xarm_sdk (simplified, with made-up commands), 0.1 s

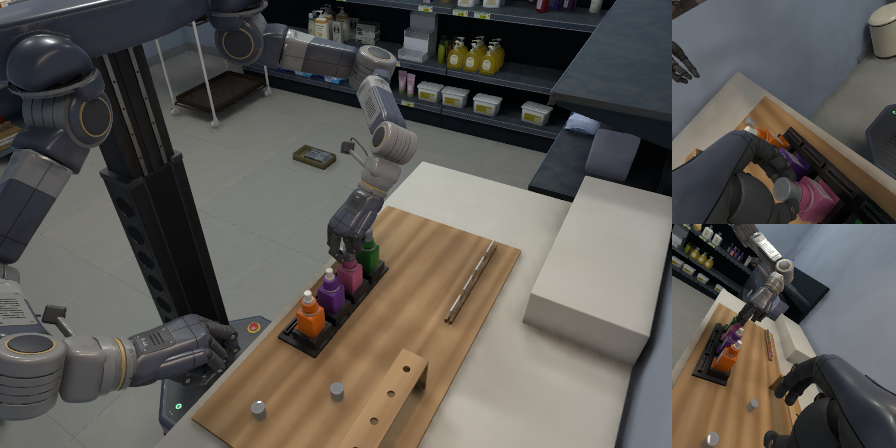R 463 -346 231, 12 32 -94, 32 88 34, 36, tips 15 22 124, 24 72 125, 6 72 125, -10 40 66, -22 40 59. L 446 39 135, 0 3 -100, 27 96 3, 15, tips 14 -32 124, 24 -61 125, 6 -62 124, -10 -43 56, -22 -42 51. Base. Camera 859 -578 803, -45 63 -63, 84 55 -5
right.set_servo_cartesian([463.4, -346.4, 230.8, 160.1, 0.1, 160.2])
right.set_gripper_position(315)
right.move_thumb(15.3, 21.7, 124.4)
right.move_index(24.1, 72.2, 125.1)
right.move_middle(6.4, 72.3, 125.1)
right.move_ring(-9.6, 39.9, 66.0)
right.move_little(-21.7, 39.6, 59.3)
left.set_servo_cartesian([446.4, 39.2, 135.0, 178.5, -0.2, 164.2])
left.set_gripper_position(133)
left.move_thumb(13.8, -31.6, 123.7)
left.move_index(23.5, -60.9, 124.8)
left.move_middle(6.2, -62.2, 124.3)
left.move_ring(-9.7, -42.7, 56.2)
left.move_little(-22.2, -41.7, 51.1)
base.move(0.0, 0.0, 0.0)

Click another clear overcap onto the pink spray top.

right.set_servo_cartesian([465.3, -346.9, 230.4, 160.1, 0.0, 160.2])
right.set_gripper_position(314)
right.move_thumb(15.2, 21.8, 124.4)
right.move_middle(6.3, 72.4, 125.1)
right.move_ring(-9.7, 39.8, 65.9)
right.move_little(-21.3, 39.5, 58.7)
left.set_servo_cartesian([447.3, 40.1, 136.9, 178.1, -0.5, 164.2])
left.set_gripper_position(0)
left.move_thumb(18.9, -60.2, 112.5)
left.move_index(21.6, -46.1, 119.0)
left.move_middle(5.8, -50.4, 119.6)
left.move_ring(-9.8, -42.8, 56.1)
left.move_little(-21.2, -41.0, 51.3)
